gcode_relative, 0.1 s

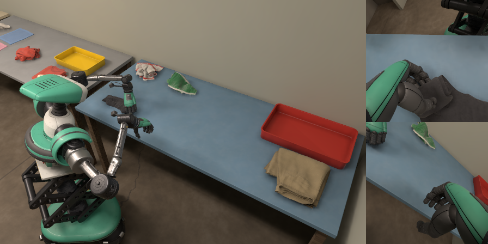R 447 -231 168, -1 0 -100, 90 43 0, 40, tips 15 19 124, 21 74 125, 4 75 126, -12 75 122, -28 77 109. L 514 167 20, 2 27 -96, 32 91 26, 31, tips 15 -23 124, 21 -69 125, 4 -69 125, -13 -69 122, -28 -70 109. Base. Camera 78 -1316 1296, 37 63 -68, 85 -53 -3

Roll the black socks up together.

T1 G91 G1 X0.0 Y0.0 Z0.0 A0.0 B0.0 C0.0 S40.5
T2 G91 G1 X0.6 Y1.5 Z0.1 A0.0 B0.0 C0.0 S23.4
T2 M100 (thumb) 0.0 -2.1 0.1
T2 M100 (index) 0.0 1.5 0.0
T2 M100 (middle) 0.0 1.2 -0.1
T2 M100 (ring) 0.0 1.9 0.0
T2 M100 (little) 0.0 1.8 0.0
